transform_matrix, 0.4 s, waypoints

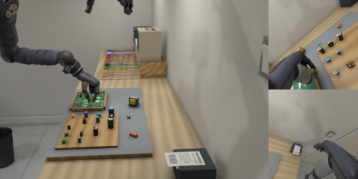R 591 12 528, 0 0 -100, 100 0 0, 96, tips 15 -12 123, 21 106 124, 4 106 125, -13 107 122, -28 104 102. L 345 394 93, 0 0 -100, -95 -31 0, 0, tips 15 -36 125, 16 -56 126, 7 -44 67, -10 -41 59, -21 -41 53. Camera 878 -753 585, -26 91 -34, 96 27 -2
right matrix: 0.000 1.000 -0.001 0.591 1.000 0.000 0.000 0.012 0.000 -0.001 -1.000 0.528; gripper: 0.096; thumb: 0.015 -0.012 0.123; index: 0.021 0.106 0.124; middle: 0.004 0.106 0.125; ring: -0.013 0.107 0.122; little: -0.028 0.104 0.102
left matrix: 0.312 -0.950 0.000 0.345 -0.950 -0.312 -0.002 0.394 0.002 0.001 -1.000 0.093; gripper: 0.000; thumb: 0.015 -0.036 0.125; index: 0.016 -0.056 0.126; middle: 0.007 -0.044 0.067; ring: -0.010 -0.041 0.059; little: -0.021 -0.041 0.053

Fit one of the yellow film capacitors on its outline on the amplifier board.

right matrix: 0.000 1.000 -0.001 0.591 1.000 0.000 -0.001 0.012 -0.001 -0.001 -1.000 0.528
left matrix: 0.313 -0.950 -0.004 0.270 -0.950 -0.313 0.005 0.529 -0.006 0.003 -1.000 0.082; thumb: 0.016 -0.041 0.123; index: 0.017 -0.049 0.124; ring: -0.011 -0.041 0.059
